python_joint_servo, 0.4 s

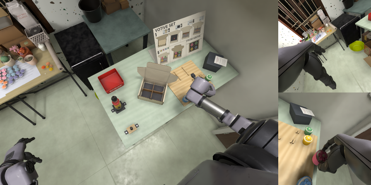R joints -27 34 101 1 -94 126, 211 -555 117, 0 -1 -100, -43 -90 1, 26, tips 14 16 124, 23 72 126, 5 44 66, -12 41 58, -27 38 54. L joints 1 25 108 21 -70 8, 487 386 229, 0 0 -100, -100 0 0, 96, tips 15 12 123, 26 -105 124, 5 -106 125, -16 -106 122, -40 -102 103. Torso joints 643. Base. Camera 205 -34 930, 29 -22 -93, -60 -80 0
right.servo_j([-0.465, 0.598, 1.761, 0.010, -1.637, 2.192])
right.gripper.move(0.026)
right.move_thumb(0.014, 0.016, 0.124)
right.move_index(0.023, 0.072, 0.126)
right.move_middle(0.005, 0.044, 0.066)
right.move_ring(-0.012, 0.041, 0.058)
right.move_little(-0.027, 0.038, 0.054)
left.servo_j([0.009, 0.437, 1.892, 0.370, -1.230, 0.142])
left.gripper.move(0.096)
left.move_thumb(0.015, 0.012, 0.123)
left.move_index(0.026, -0.105, 0.124)
left.move_middle(0.005, -0.106, 0.125)
left.move_ring(-0.016, -0.106, 0.122)
left.move_little(-0.040, -0.102, 0.103)
torso.move(0.643)
base.move(0.000, 0.000, 0.000)

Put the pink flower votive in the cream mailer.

right.servo_j([-0.445, 0.570, 1.774, -0.022, -1.655, 2.160])
right.gripper.move(0.011)
right.move_thumb(0.017, 0.035, 0.121)
right.move_index(0.022, 0.055, 0.121)
right.move_middle(0.005, 0.045, 0.063)
right.move_ring(-0.011, 0.041, 0.057)
right.move_little(-0.027, 0.040, 0.051)
